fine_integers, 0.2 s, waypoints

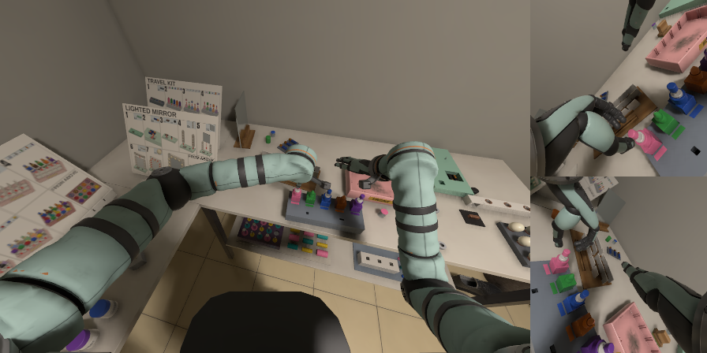R 461 -268 182, 0 0 -100, 99 17 0, 25, tips 47 87 63, 23 121 81, 4 129 86. L 492 -118 146, 1 0 -100, -96 29 0, 24, tips 13 -21 105, 20 -58 105, 5 -58 105. Base. Head 0 45. Camera 114 -2 616, 65 0 -76, 0 -100 0
46081,-26809,18177,20229,24007,-50,2490,4673,8716,6283,2257,12082,8096,384,12851,8575,49203,-11781,14649,-18643,25214,-18,2449,1259,-2102,10484,2034,-5790,10520,509,-5832,10540,0,0,0,13,7860

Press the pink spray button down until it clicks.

46204,-26412,17987,20231,24010,147,2539,4812,8703,6280,2242,12013,8085,377,12875,8555,48813,-9100,16984,-18863,25052,6,2455,1274,-2090,10486,2032,-5797,10518,587,-5798,10541,-2,-2,-5,18,7861
